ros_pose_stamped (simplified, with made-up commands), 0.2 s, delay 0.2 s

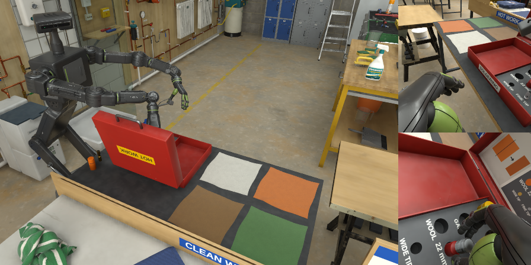R 636 -90 84, -5 1 -100, 46 -89 -3, 33, tips 15 23 124, 24 71 126, 6 71 125, -10 40 66, -22 39 59. L 642 189 149, -19 -58 -79, -96 29 2, 96, tips 15 12 123, 21 -106 124, 4 -106 125, -13 -107 122, -28 -104 102. Base. Camera 1242 -1271 996, -24 79 -56, 95 30 1
right_pose: {position: {x: 0.6363, y: -0.0905, z: 0.0842}, orientation: {x: -0.972, y: -0.235, z: 0.021, w: 0.009}}
right_gripper: {position: 0.0333}
right_thumb: {thumb_x: 0.0150, thumb_y: 0.0227, thumb_z: 0.1243}
right_index: {index_x: 0.0240, index_y: 0.0711, index_z: 0.1256}
right_middle: {middle_x: 0.0062, middle_y: 0.0708, middle_z: 0.1253}
right_ring: {ring_x: -0.0098, ring_y: 0.0402, ring_z: 0.0658}
right_little: {little_x: -0.0218, little_y: 0.0390, little_z: 0.0586}
left_pose: {position: {x: 0.6418, y: 0.1892, z: 0.1487}, orientation: {x: 0.566, y: -0.758, z: 0.186, w: 0.265}}
left_gripper: {position: 0.0960}
left_thumb: {thumb_x: 0.0150, thumb_y: 0.0120, thumb_z: 0.1231}
left_index: {index_x: 0.0211, index_y: -0.1057, index_z: 0.1242}
left_middle: {middle_x: 0.0040, middle_y: -0.1062, middle_z: 0.1253}
left_ring: {ring_x: -0.0125, ring_y: -0.1069, ring_z: 0.1215}
left_little: {little_x: -0.0281, little_y: -0.1044, little_z: 0.1022}
base: {forward: 0.0000, left: 0.0000, turn_left: 0.000}

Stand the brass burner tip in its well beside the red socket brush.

right_pose: {position: {x: 0.6368, y: -0.0902, z: 0.0987}, orientation: {x: -0.972, y: -0.235, z: 0.021, w: 0.009}}
right_gripper: {position: 0.0334}
right_thumb: {thumb_x: 0.0146, thumb_y: 0.0227, thumb_z: 0.1244}
right_index: {index_x: 0.0240, index_y: 0.0710, index_z: 0.1256}
right_middle: {middle_x: 0.0062, middle_y: 0.0715, middle_z: 0.1254}
right_ring: {ring_x: -0.0098, ring_y: 0.0402, ring_z: 0.0659}
right_little: {little_x: -0.0212, little_y: 0.0390, little_z: 0.0597}
left_pose: {position: {x: 0.6419, y: 0.1890, z: 0.1486}, orientation: {x: 0.566, y: -0.758, z: 0.186, w: 0.264}}
base: {forward: 0.0001, left: 0.0001, turn_left: 0.000}
